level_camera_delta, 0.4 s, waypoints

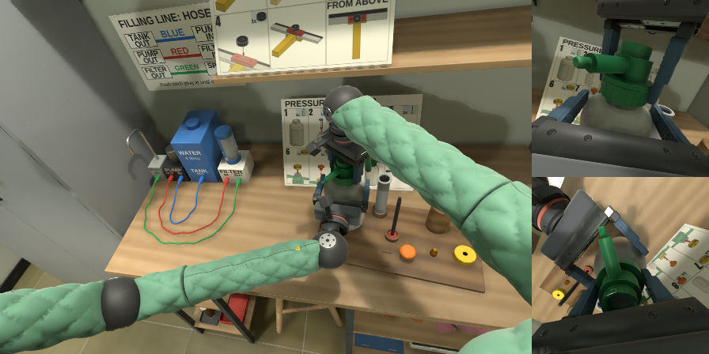R 90 621 550, 1 100 1, -61 0 79, 72. L 88 659 546, 33 0 94, 94 -1 -33, 106. Base. Camera 842, -14 73 67, 98 19 0

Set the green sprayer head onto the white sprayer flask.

R499499500500490500490 L500498500500500500504 B500500500
